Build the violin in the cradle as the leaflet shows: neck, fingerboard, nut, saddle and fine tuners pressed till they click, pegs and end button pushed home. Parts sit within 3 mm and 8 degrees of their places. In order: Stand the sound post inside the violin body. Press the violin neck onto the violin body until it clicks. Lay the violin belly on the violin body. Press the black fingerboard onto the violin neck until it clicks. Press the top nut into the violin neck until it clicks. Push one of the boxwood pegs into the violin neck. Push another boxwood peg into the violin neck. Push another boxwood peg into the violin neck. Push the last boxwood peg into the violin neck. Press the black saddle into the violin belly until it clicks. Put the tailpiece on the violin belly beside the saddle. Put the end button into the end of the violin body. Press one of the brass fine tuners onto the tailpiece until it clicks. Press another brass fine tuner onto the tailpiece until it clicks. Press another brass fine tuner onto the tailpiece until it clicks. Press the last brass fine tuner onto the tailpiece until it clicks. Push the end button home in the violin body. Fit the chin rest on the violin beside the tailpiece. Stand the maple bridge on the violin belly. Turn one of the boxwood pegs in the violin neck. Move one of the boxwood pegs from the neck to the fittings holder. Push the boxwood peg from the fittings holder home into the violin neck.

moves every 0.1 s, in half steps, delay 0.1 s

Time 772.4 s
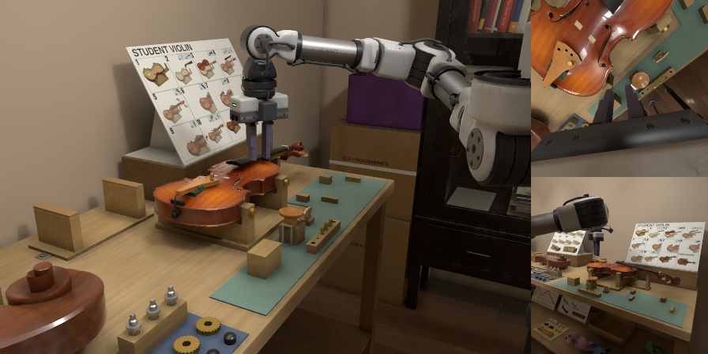C519 R498572493499600500590501544022e587527508

R592542485499560498500
R586556486499560498500
R574572489498560501500
R560582491498558501500
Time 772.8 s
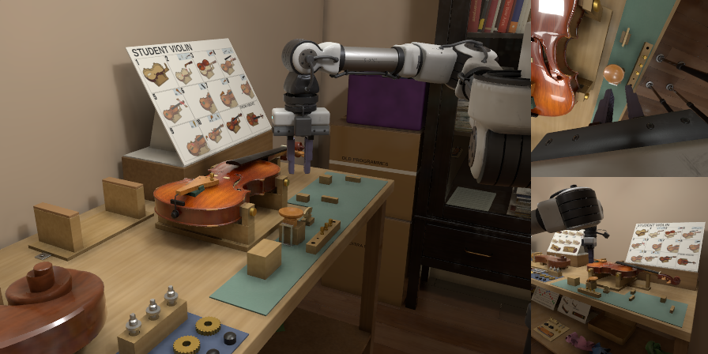C519 R518580491500600501600500501022e607528506

R543584493500554500500
R528578493499550498500
R518558496499536498500
R511538499500522500500
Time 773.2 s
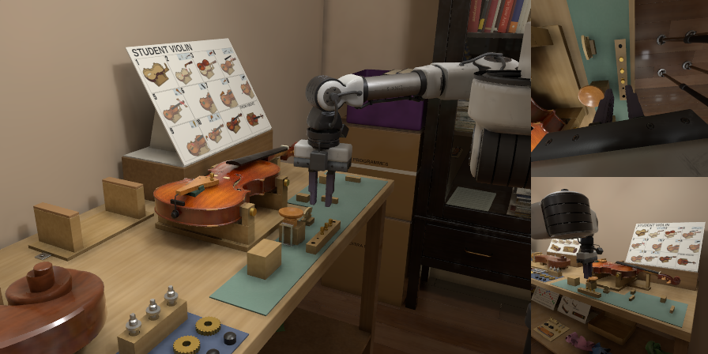C519 R528598489500600500592500460022e618534504

R504518500
R502504499500504500500
R500500500
hold
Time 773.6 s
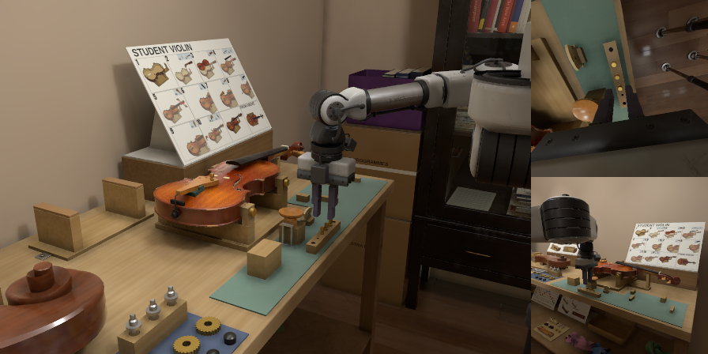C519 R530603489500600500587500451022e619536504

R500502500
R500518500
R499534498
R499536498
